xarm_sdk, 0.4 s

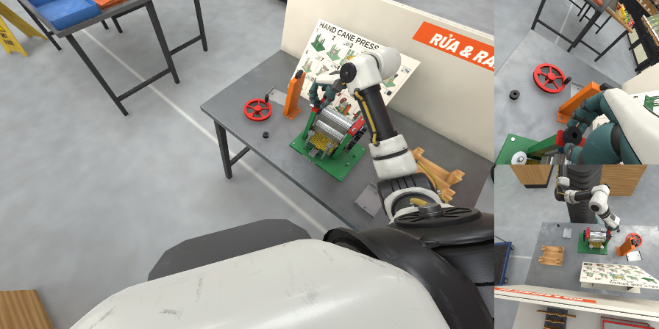R 504 -388 215, 0 0 -100, 95 32 0, 17, tips 14 31 124, 24 63 125, 6 63 125, -10 43 56, -22 42 51. Base. Camera 54 -22 733, 47 -12 -87, -25 -97 0
arm.set_servo_cartesian([504.1, -388.3, 214.8, -179.8, -0.1, 108.9])
arm.set_gripper_position(154)
arm.move_thumb(14.2, 30.7, 123.9)
arm.move_index(24.0, 63.5, 125.0)
arm.move_middle(5.9, 62.8, 124.7)
arm.move_ring(-10.0, 43.2, 55.7)
arm.move_little(-21.8, 42.0, 51.0)
base.move(0.0, 0.0, 0.0)

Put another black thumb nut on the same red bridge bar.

arm.set_servo_cartesian([503.7, -386.2, 214.2, -180.3, -0.3, 68.9])
arm.set_gripper_position(21)
arm.move_thumb(17.1, 54.1, 115.1)
arm.move_index(22.0, 51.7, 121.1)
arm.move_middle(5.5, 52.7, 120.6)
arm.move_ring(-10.2, 43.5, 55.5)
arm.move_little(-21.3, 41.6, 51.4)
